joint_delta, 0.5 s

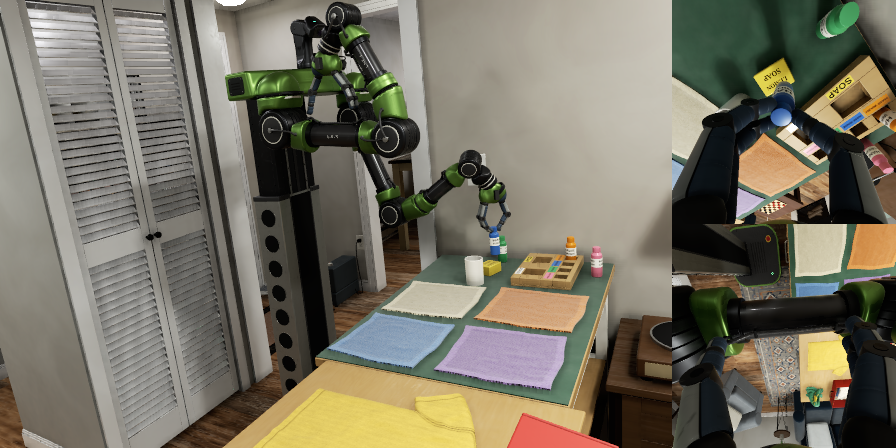R joints 2 77 131 1 113 -2, 263 -208 1441, 0 0 -100, 100 0 0, 126, tips 0 -75 146, 12 74 147, -12 74 147. L joints -6 15 112 -27 -94 -147, 565 240 982, -1 1 -100, 79 61 0, 14, tips 0 15 145, 12 -16 146, -12 -15 146. Torso joints 648. Base. Camera 1072 -1461 1437, -54 81 -22, 84 53 -12

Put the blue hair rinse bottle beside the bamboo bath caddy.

R500501501500499500500 L539646273519591507486t500491497i500508497m500506498 B500500500
